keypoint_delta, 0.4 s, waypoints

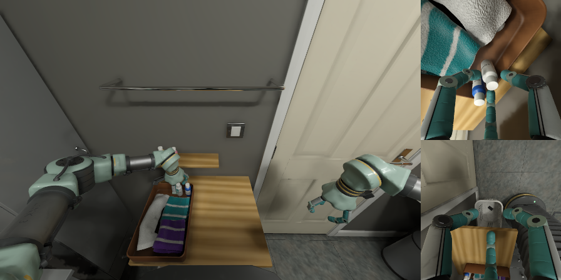R 423 524 283, 0 100 9, -51 8 -86, 51, tips 0 -34 147, 29 17 146, -29 17 147. L -172 623 469, 0 98 20, -86 -10 50, 41, tips 0 29 146, 25 -14 146, -25 -14 146. Base. Head 0 35. Camera 707, 0 58 82, 100 0 0

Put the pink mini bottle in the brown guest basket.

R500500500502500504497501496t500500500i500500500m500500500 L500486492496500502504500498t500500500i500500500m501500500 B500500500 E499500
